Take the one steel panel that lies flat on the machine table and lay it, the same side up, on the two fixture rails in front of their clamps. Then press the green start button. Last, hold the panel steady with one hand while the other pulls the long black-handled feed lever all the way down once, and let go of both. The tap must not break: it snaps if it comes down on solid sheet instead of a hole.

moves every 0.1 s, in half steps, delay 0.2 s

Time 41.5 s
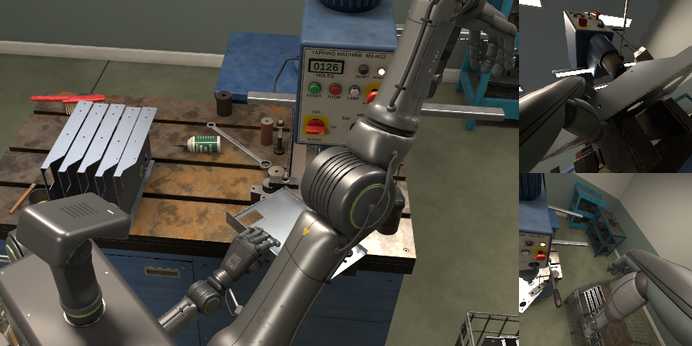C543 R579637453500600500577500563114t518487647i525624648m505625649r485625645l467623622e529651396 L511828528570531564477595479003t519459647i525431647m505444645r485437644l467419630e401842436

L498500497495500506500i500499500r500498500
L499500498492502509500t500498499i500498500m500498500r500498500l500498500
L499500498490504513500t500498499i500498500m500498500r500497500l500498500
L498500497489508516500t500502499i500495500m500494500r500494500l500495500
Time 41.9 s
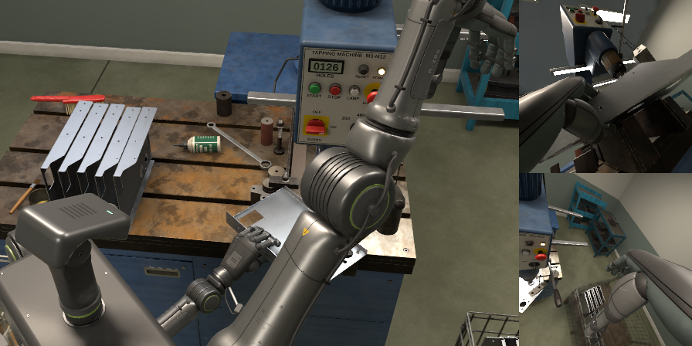C543 R579637453500600500577500563114t518487647i525624648m505625649r485625645l467623622e529651396 L512828528569536563473593476009t519464648i525431647m505443645r485436644l467418630e401842436

L496498498489510516500t499505500i500489502m500485503r500487500l500492500
L492498493488512517500t499509500i500485502m500479504l500490500
L484496489489516518500t499512500i500484502m500484503r500485501l500490500
L475496484487518522500t499513500i500486501m500484502r500488500l500490500
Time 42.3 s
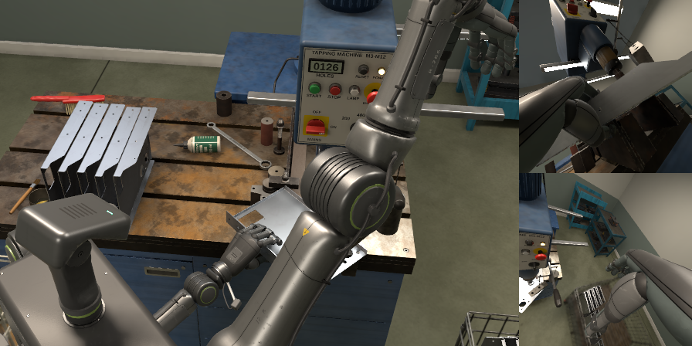C543 R579637453500600500577500563114t518487647i525624648m505625649r485625645l467623622e529651396 L512828528568545558465589472023t519468648i525423648m505432646r485426644l467411630e400842438

L469494478483522528500t500506500i500492500m500488501r500489500l500494500
L466488481479524528500i500497500l500499500
L463482487474524529500t500498501i500501500
L462472503470518527500i500502500l500503500
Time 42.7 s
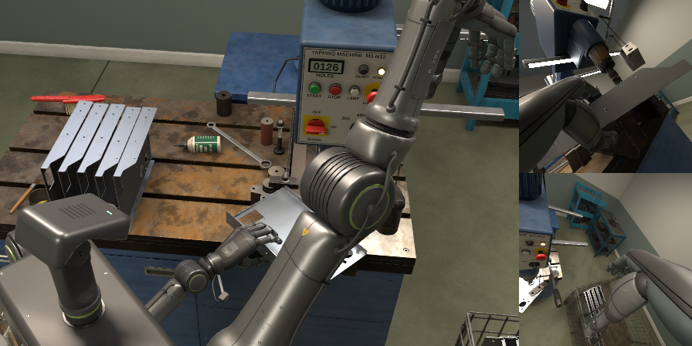C543 R579637453500600500577500563114t518487647i525624648m505625649r485625645l467623622e529651396 L508828524566559546449581469053t518480648i525407649m505412649r485412644l467400630e396843442

L463462517465512526500t500499500i500503500l500503500
L465458531460508523500
L465460536458506521500l500502500
L465470541456504518500l500503500
